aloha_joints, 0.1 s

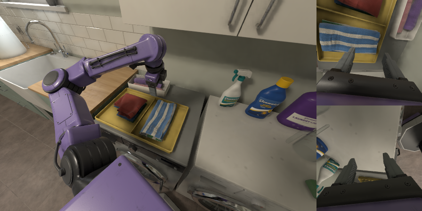R joints 155 -11 -23 102 -154 75 9, 524 -265 188, 17 35 -92, -92 -28 -28, 67. L joints 144 78 62 119 -40 -125 13, 438 359 234, 23 13 -96, 91 33 26, 69. Torso joints 706. Base. Head 42 46. Camera 110 54 573, 52 46 -72, 67 -74 0
[2.505, 1.356, 1.075, 2.081, -0.693, -2.180, 0.221, 0.73, 2.713, -0.185, -0.397, 1.775, -2.689, 1.311, 0.165, 0.71, 0.706, 0.000, 0.000, 0.000, 0.733, 0.804]

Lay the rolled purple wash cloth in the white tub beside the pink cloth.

[2.553, 1.314, 1.084, 2.181, -0.595, -2.165, 0.343, 0.73, 2.753, -0.198, -0.402, 1.803, -2.702, 1.324, 0.160, 0.74, 0.706, 0.000, 0.000, 0.000, 0.730, 0.805]
